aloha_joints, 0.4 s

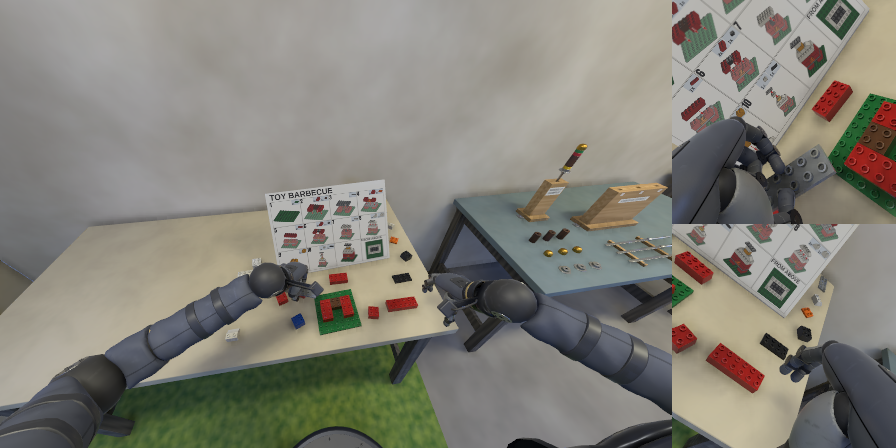R joints -18 68 -4 133 34 -60 45, 401 -319 123, 0 0 -100, 100 6 0, 82, tips 15 -2 124, 24 95 125, 6 95 125, -10 40 66, -22 39 59. L joints 43 29 -65 105 25 -72 46, 517 44 83, 0 0 -100, -94 35 0, 8, tips 17 -31 107, 18 -62 108, 6 -44 64, -10 -42 57, -22 -41 52. Torso joints 700. Base. Head -8 41. Camera 133 -11 679, 74 -10 -66, -13 -99 0
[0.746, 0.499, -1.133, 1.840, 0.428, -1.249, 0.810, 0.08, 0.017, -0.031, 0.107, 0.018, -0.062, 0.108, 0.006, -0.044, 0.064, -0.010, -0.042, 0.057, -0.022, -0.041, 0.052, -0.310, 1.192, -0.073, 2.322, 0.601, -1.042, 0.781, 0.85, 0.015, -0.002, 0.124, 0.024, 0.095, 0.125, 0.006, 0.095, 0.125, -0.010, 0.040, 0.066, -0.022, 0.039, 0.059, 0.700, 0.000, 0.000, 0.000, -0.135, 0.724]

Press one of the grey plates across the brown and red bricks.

[0.678, 0.152, -1.196, 1.662, 0.078, -1.551, 1.217, 0.00, 0.017, -0.036, 0.105, 0.019, -0.058, 0.106, 0.006, -0.045, 0.063, -0.010, -0.043, 0.057, -0.022, -0.042, 0.051, -0.306, 1.189, -0.077, 2.322, 0.598, -1.044, 0.780, 0.86, 0.015, -0.002, 0.124, 0.024, 0.095, 0.125, 0.006, 0.095, 0.125, -0.010, 0.040, 0.066, -0.021, 0.039, 0.059, 0.701, 0.000, 0.000, 0.000, -0.135, 0.724]
